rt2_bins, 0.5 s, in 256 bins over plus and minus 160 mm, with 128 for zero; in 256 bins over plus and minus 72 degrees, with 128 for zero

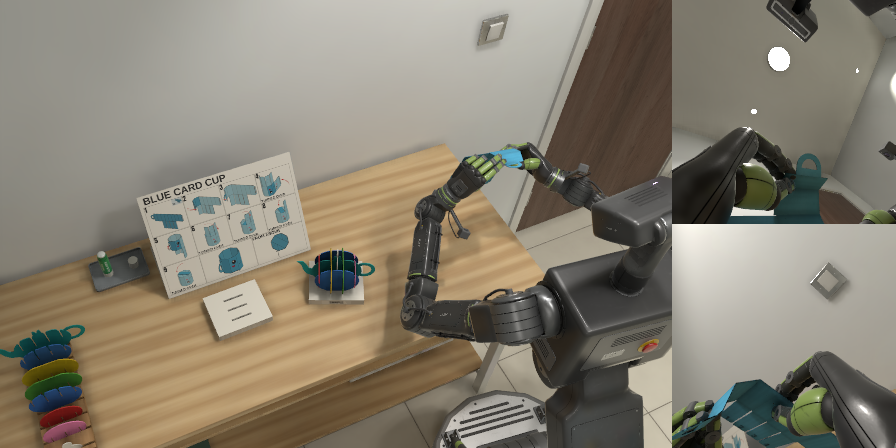R 549 -9 301, 13 99 6, 95 -14 27, 0, tips 15 39 125, 24 52 126, 6 52 126, -10 40 66, -22 39 60. L 496 37 355, 35 -89 29, 47 -10 -87, 0, tips 15 -43 124, 23 -53 125, 6 -53 125, -10 -43 56, -22 -42 51. Base. Camera -552 822 1643, 59 -20 -79, -28 -96 3

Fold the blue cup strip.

0 128 128 128 128 128 128 255 131 153 114 125 116 122 126 116 121 128 128 124 129 128 125 128 128 128 128 128 128 255 126 148 140 130 117 134 129 118 134 128 128 128 128 128 128 128 128 128
